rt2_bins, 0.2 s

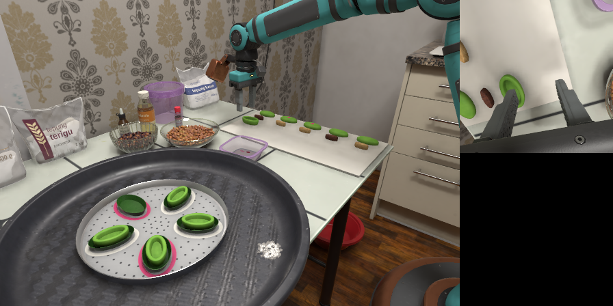R 808 -232 95, 0 0 -100, 29 96 0, 49. Camera 343 678 449, 45 -76 -46, -87 -50 -2

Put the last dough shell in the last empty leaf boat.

0 131 104 116 129 129 144 141
